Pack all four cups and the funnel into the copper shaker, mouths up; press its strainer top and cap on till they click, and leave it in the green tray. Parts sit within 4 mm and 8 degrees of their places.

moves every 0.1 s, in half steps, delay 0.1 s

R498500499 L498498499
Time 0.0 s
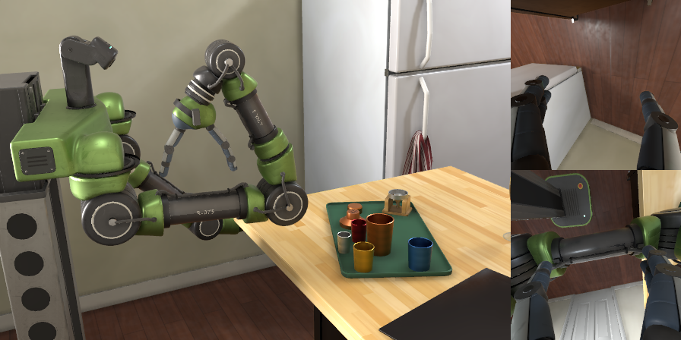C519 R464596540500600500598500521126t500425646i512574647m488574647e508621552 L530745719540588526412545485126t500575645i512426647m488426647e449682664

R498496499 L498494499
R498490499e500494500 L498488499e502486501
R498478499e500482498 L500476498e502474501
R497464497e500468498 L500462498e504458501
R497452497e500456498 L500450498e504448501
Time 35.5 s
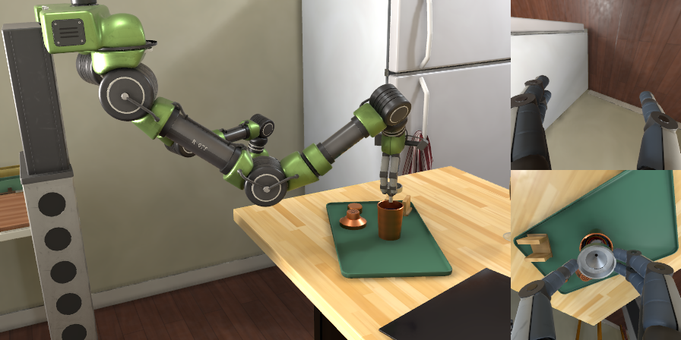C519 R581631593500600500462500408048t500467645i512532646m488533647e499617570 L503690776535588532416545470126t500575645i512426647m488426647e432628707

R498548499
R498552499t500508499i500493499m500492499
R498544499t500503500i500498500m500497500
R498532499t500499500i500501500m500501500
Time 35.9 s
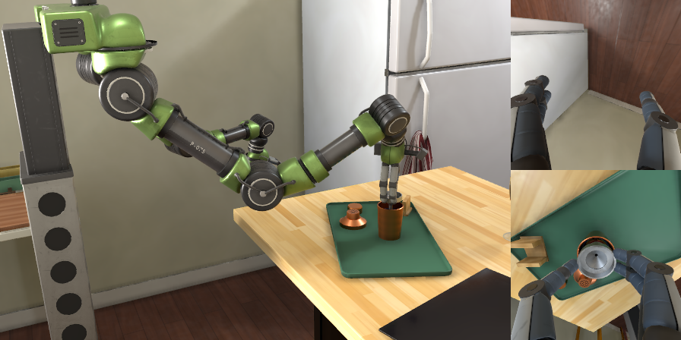C519 R581638593500600500462500408049t500467645i512532646m488533647e496619570 L503690776535588532416545470126t500575645i512426647m488426647e432628707

Rt500498500i500502500m500502500
Rt500497500i500503500m500503500
R498500500t500496500i500504500m500504500
hold
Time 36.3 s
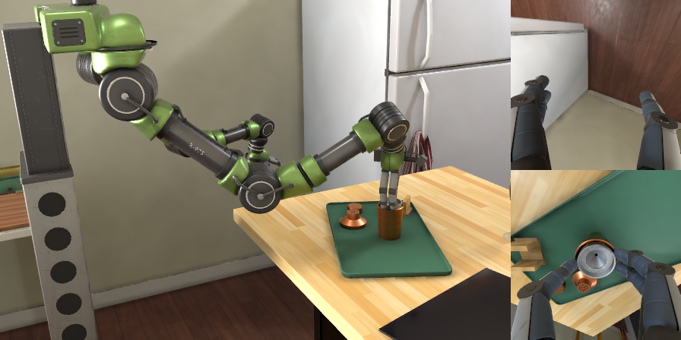C519 R581641593500600500462500408054t500464645i512535647m488535647e495621570 L503690776535588532416545470126t500575645i512426647m488426647e432628707

Ri500503500
hold
Rt500499500
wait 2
R492492502
R486482510
R468478529t500505500i500495500m500495500
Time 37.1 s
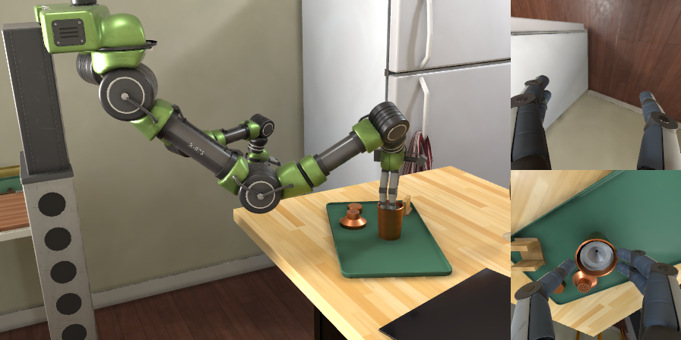C519 R581641593500600500462500408060t500461645i512538647m488538647e495621570 L503690776535588532416545470126t500575645i512426647m488426647e432628707

R445482551
R421498573i500495500m500495500
R406516587t500505500i500495500m500495500
R410534584t500505500i500495500m500495500
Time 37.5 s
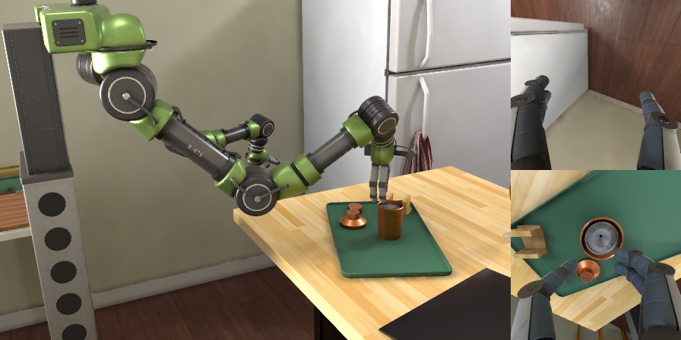C519 R574639600501600500462500408051t500465645i512534647m488534647e491624573 L503690776535588532416545470126t500575645i512426647m488426647e432628707

R425552570t500503500i500497500m500497500
R448558548t500502500i500498500m500498500
R469554526t500503499i500497499m500497499
R486538510500500502500t500501500i500499500m500499500
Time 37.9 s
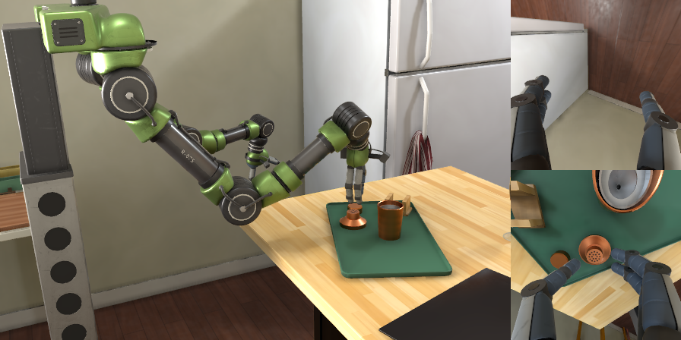C519 R561645612501600500462500408044t500469645i512530647m488530647e481632578 L503690776535588532416545470126t500575645i512426647m488426647e432628707

hold
hold
hold
hold
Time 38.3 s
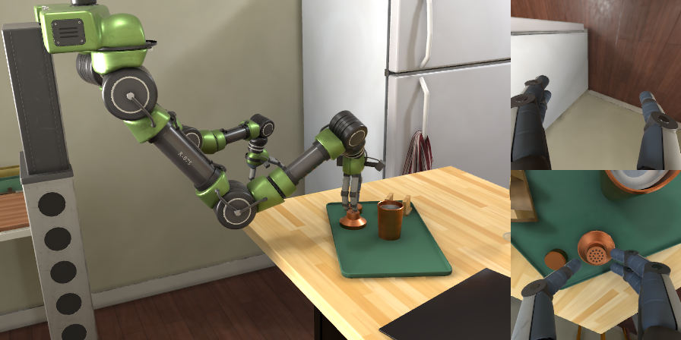C519 R560650613500600500462500408042t500470645i512529647m488529647e479634578 L503690776535588532416545470126t500575645i512426647m488426647e432628707

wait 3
R498512499
R498524499
R498534499
R498534499t500504500i500496500m500495500
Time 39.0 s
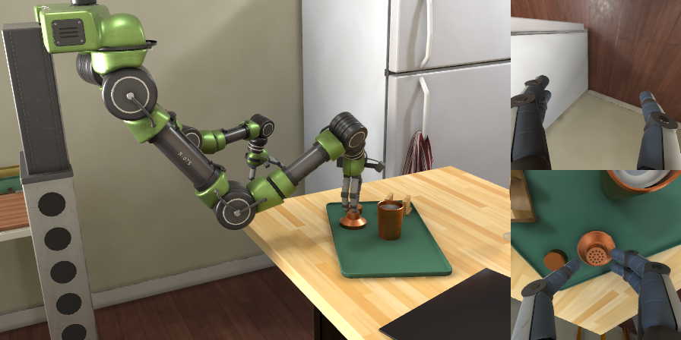C519 R560652613500600500462500408042t500470645i512529647m488529647e478635578 L503690776535588532416545470126t500575645i512426647m488426647e432628707

R498528499i500495500
R498520499t500504500i500495500m500494500
Rt500504500i500495500m500494500
Rt500504500i500495500m500495500
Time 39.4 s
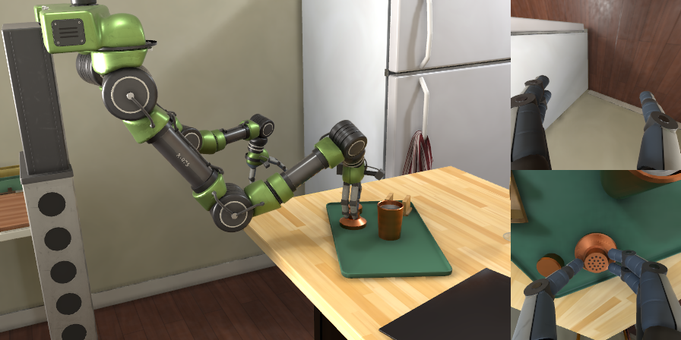C519 R560657613500600500462500408034t500473645i512525647m488525647e476636578 L503690776535588532416545470126t500575645i512426647m488426647e432628707

Rt500504500i500495500m500494500
Rt500499500i500498500m500499500
Rt500504499i500497499m500496499
Rt500508498i500495498m500494498
R498490499t500512496i500492497m500491497
R500474498
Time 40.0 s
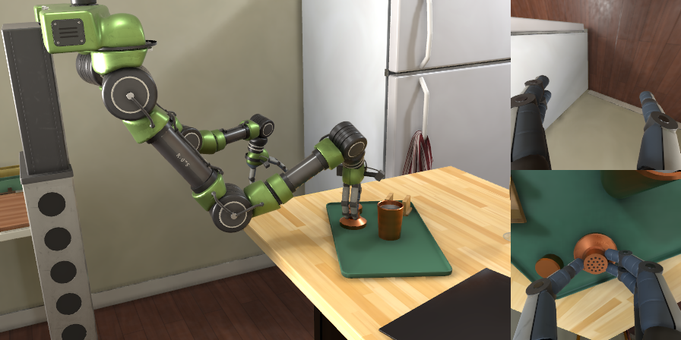C519 R560657613500600500462500408028t500475645i512521647m488521647e476636578 L503690776535588532416545470126t500575645i512426647m488426647e432628707

R501446496t500511497i500492498m500491497
R506414492
R514392482
R529380468498502500500
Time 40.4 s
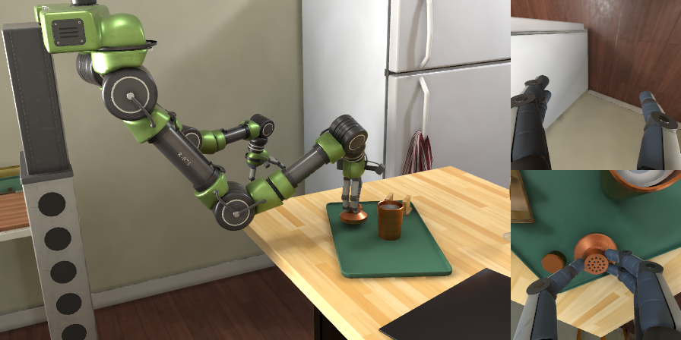C519 R560651613500600500462500408027t500477645i512521647m488521647e478634578 L503690776535588532416545470126t500575645i512426647m488426647e432628707

R545392448
R563412431
R571442420498500500500
R569468423
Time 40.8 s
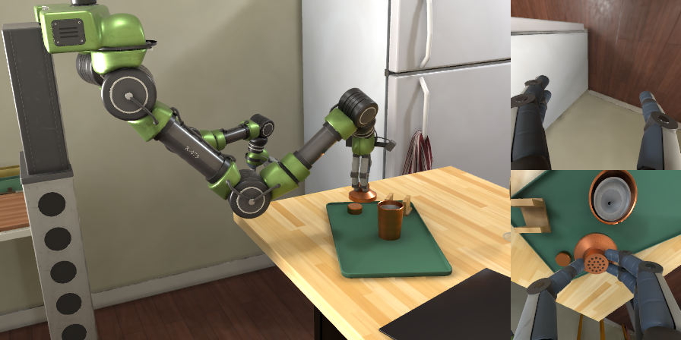C519 R566634607500600499461499408027t500477645i512521647m488521647e489626577 L503690776535588532416545470126t500575645i512426647m488426647e432628707

R556490436
R536504456
R520508474
hold
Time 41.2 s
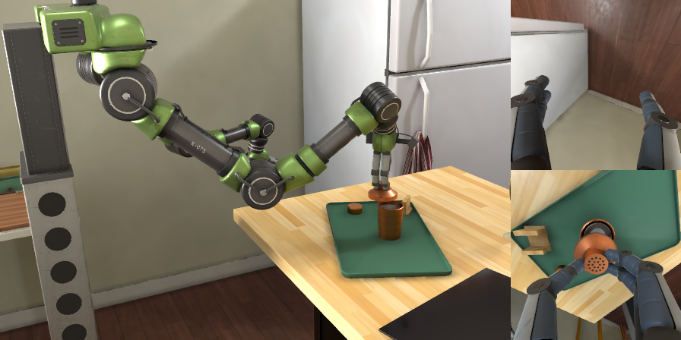C519 R577631596499600499461498408027t500477645i512521647m488521647e496619572 L503690776535588532416545470126t500575645i512426647m488426647e432628707

hold
hold
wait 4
R507506494
R514514490
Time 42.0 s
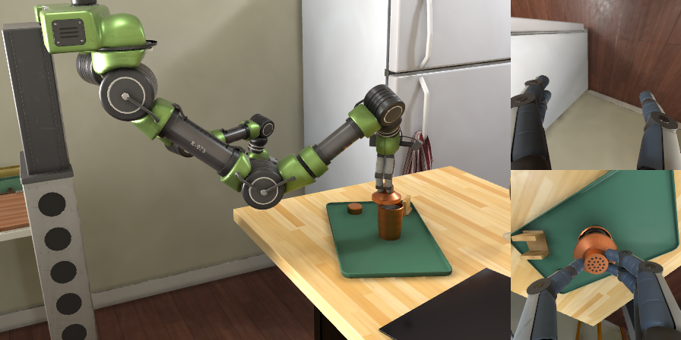C519 R578632594500600498461498408027t500477645i512521647m488521647e497619571 L503690776535588532416545470126t500575645i512426647m488426647e432628707

R516522490
R510524491
R505520495
R500516498
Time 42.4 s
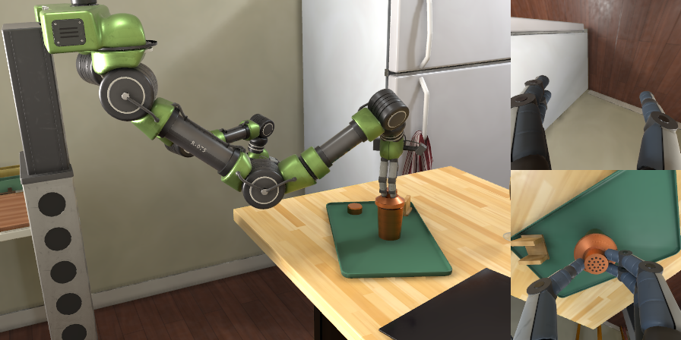C519 R580635593499600498461498408027t500477645i512521647m488521647e497618571 L503690776535588532416545470126t500575645i512426647m488426647e432628707

hold
hold
hold
R498498499
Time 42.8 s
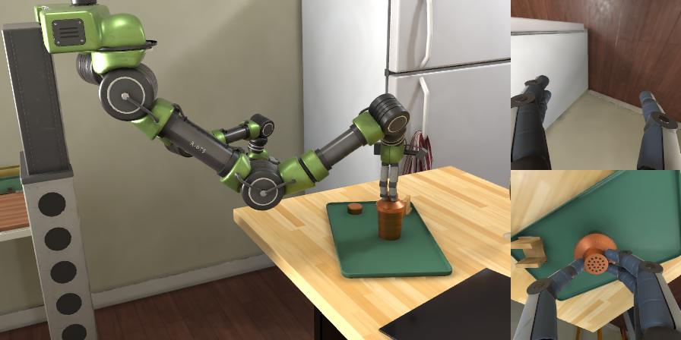C519 R581637593499600498461498408027t500477645i512521647m488521647e496619571 L503690776535588532416545470126t500575645i512426647m488426647e432628707

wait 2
R498508499t500517494i500486495m500486495
R498518500498500500500t500524490i500481493m500480493
R498526500t500524489i500480492m500480492
R498534500t500524490m500480492
R498538499499500502500m500479492
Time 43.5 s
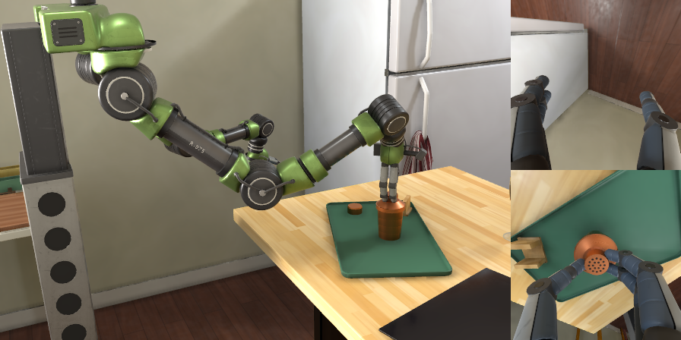C519 R581637593500600498461498408025t500478644i512521646m488520646e496619571 L503689776535588532416545470126t500575645i512426647m488426647e432628707

R498540499m500480493
R498542499
hold
R498532499
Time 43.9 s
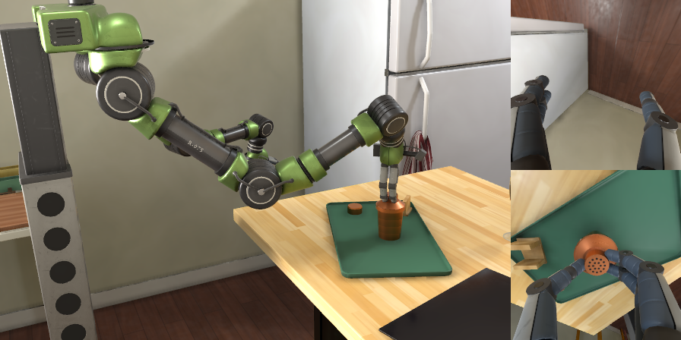C519 R581638593500600497461498408025t500478644i512521645m488521645e496619571 L503690776536588532416545470126t500575645i512426647m488426647e432627708

R498522499t500517494i500485496m500484496
R497514497t500506498i500495499m500494499
R497508497t500499500i500501500m500501500
R497504497t500498500i500502500m500502500
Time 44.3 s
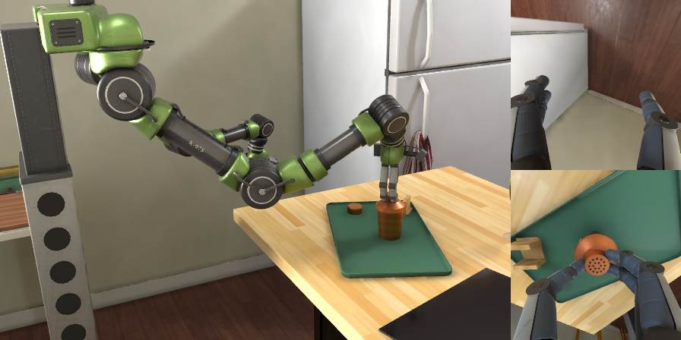C519 R581638593499600497461497408026t500478644i512522646m488521646e497619571 L503690776535588532416545470126t500575645i512426647m488426647e432627708

Rt500497500i500503500m500503500
R498502499t500496500i500504500m500504500
Rt500492501i500508500m500510501
Ri500507501m500510502
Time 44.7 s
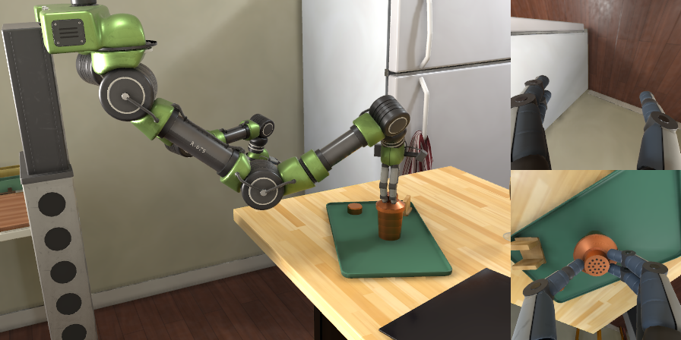C519 R581638593499600497461497408033t500474644i512525646m488524645e497619571 L503690776535588532416545470126t500575645i512426647m488426647e432628708

Rm500506501
Rt500498501
hold
R498488499
R498472499
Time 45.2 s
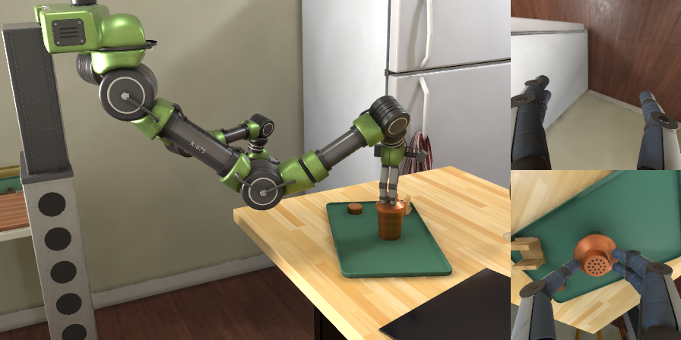C519 R581638593499600497461497408046t500468645i512531647m488532646e496619571 L503690776535588532416545470126t500575645i512426647m488426647e432628707

R494456510
R486444526
R475450556
R464468585502500500500
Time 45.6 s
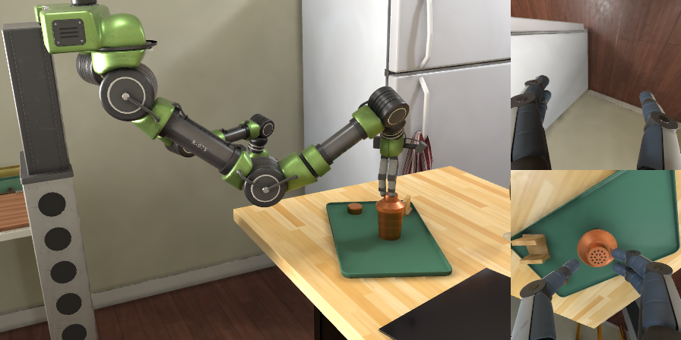C519 R580632595499600497461497408046t500468645i512531647m488532646e498617572 L503690776535588532416545470126t500575645i512426647m488426647e432628707

R455492608
R450510622502500500500
R449526624502500500500
R450542622
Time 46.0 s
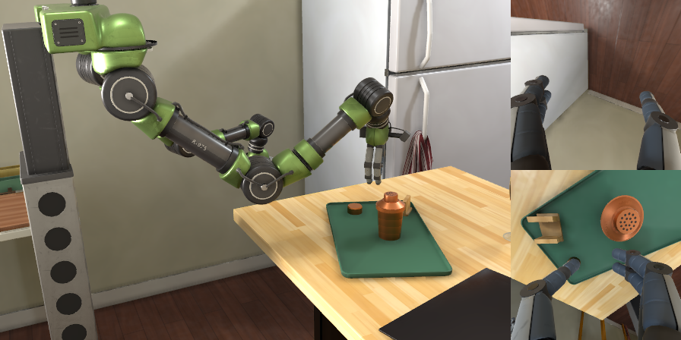C519 R573630612499600498461498408046t500468645i512531647m488532646e495619579 L503690776535588532416545470126t500575645i512426647m488426647e432628707

R455564608504500499500
R461584592
R470596569
R479594547
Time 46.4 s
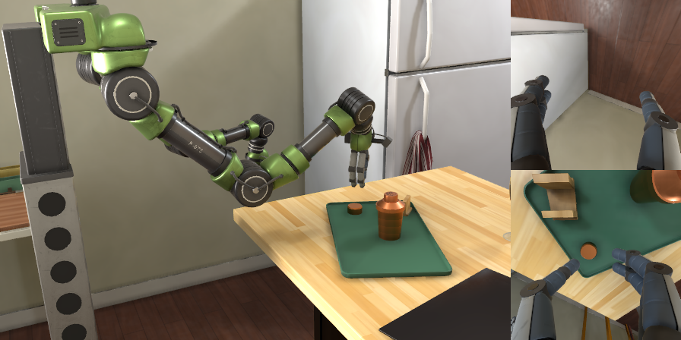C519 R567641630499600499461499408046t500468645i512531647m488532646e489624587 L503690776535588532416545470126t500575645i512426647m488426647e432628707

R488580526
R492560510
R497538503
hold
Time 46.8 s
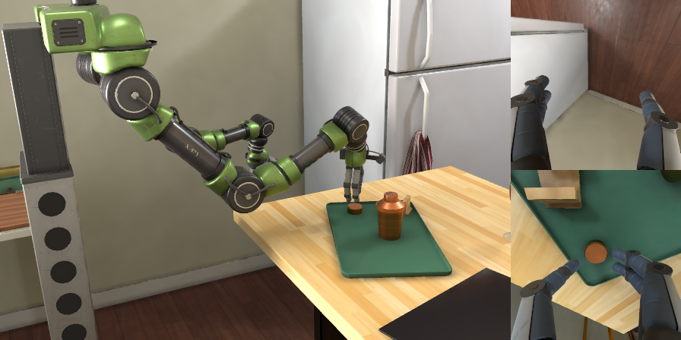C519 R565653635500600499461499408046t500468645i512531647m488532646e483628588 L503690776535588532416545470126t500575645i512426647m488426647e432628707

hold
hold
R498498499
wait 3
R498512499
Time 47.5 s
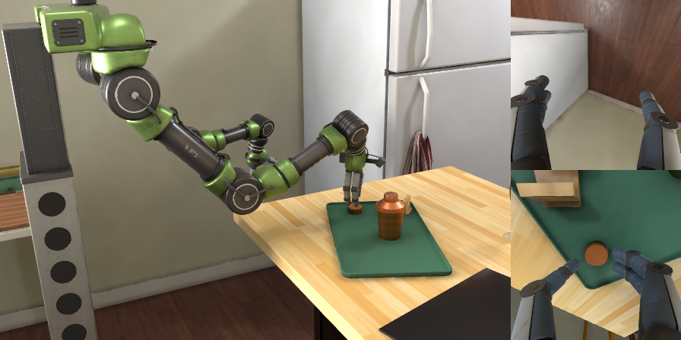C519 R565655635500600500461500408046t500468645i512531647m488532646e482629588 L503690776535588532416545470126t500575645i512426647m488426647e432628707

R498524499501500498500
R498534499
R498532499t500504500i500496500m500496500
R498526499t500505500i500495500m500495500
